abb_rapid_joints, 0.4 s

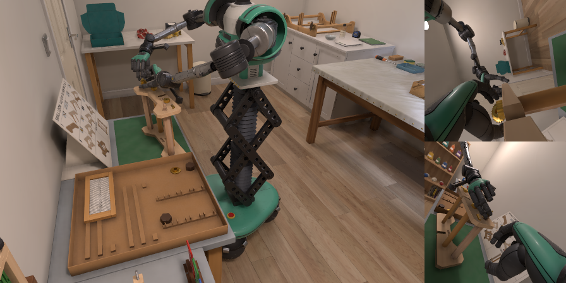R joints 41 74 -56 111 126 -32 -60, 447 -166 229, 19 40 -90, 43 79 45, 34, tips 15 22 124, 24 71 125, 7 71 126, -10 41 66, -22 39 60. L joints 91 48 -118 113 55 17 -46, 453 -34 258, 73 -56 -38, 52 83 -21, 50, tips 15 -14 124, 24 -79 126, 6 -79 125, -9 -40 66, -21 -39 60. Torso joints 364. Base. Camera 565 1252 750, -27 -80 -54, -95 32 0
T_ROB_R: MoveAbsJ [41.2,73.7,-56.0,111.1,125.9,-31.8,-60.4], vmax, fine, tool0;
T_ROB_R: g_MoveTo 34.0;
T_ROB_R: Set_thumb [15.2,22.0,124.4];
T_ROB_R: Set_index [23.7,71.2,125.1];
T_ROB_R: Set_middle [6.6,70.9,125.5];
T_ROB_R: Set_ring [-9.9,40.5,65.6];
T_ROB_R: Set_little [-21.7,38.7,59.7];
T_ROB_L: MoveAbsJ [91.0,48.0,-117.9,112.8,55.4,16.7,-45.8], vmax, fine, tool0;
T_ROB_L: g_MoveTo 49.5;
T_ROB_L: Set_thumb [14.8,-14.3,124.2];
T_ROB_L: Set_index [23.7,-78.8,125.6];
T_ROB_L: Set_middle [6.2,-78.9,125.3];
T_ROB_L: Set_ring [-9.5,-40.1,65.6];
T_ROB_L: Set_little [-21.4,-38.7,59.7];
Set_torso [364.0];
Set_base [0.0,0.0,0.0];

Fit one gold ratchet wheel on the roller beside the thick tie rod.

T_ROB_R: g_MoveTo 34.2;
T_ROB_R: Set_thumb [15.2,22.3,124.4];
T_ROB_R: Set_index [23.7,71.5,125.1];
T_ROB_R: Set_middle [6.4,71.0,125.0];
T_ROB_R: Set_ring [-9.9,40.6,65.6];
T_ROB_R: Set_little [-21.5,38.8,59.7];
T_ROB_L: g_MoveTo 35.9;
T_ROB_L: Set_thumb [14.9,-20.7,124.3];
T_ROB_L: Set_index [23.7,-70.1,125.7];
T_ROB_L: Set_middle [6.2,-71.2,125.3];
T_ROB_L: Set_ring [-9.5,-40.1,65.7];
T_ROB_L: Set_little [-21.3,-38.8,59.8];
